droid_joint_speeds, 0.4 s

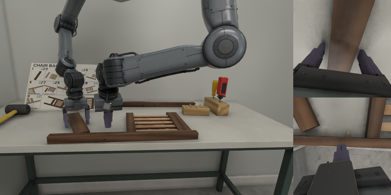R joints 5 17 -123 99 49 -65 12, -48 32 80, 13 24 -96, 88 -47 0, 0. L joints -3 54 -106 102 24 -47 -25, -61 264 13, 0 0 -100, 95 -30 0, 84. Torso joints 655. Base. Camera -413 -492 349, 72 65 -25, 67 -74 4

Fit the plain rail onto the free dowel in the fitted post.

[0.00, 0.00, 0.00, 0.00, 0.00, 0.00, 0.00, 0.95, 0.00, 0.00, 0.00, 0.00, 0.00, 0.00, 0.00, 0.47, 0.000, 0.000, 0.000, 0.000]
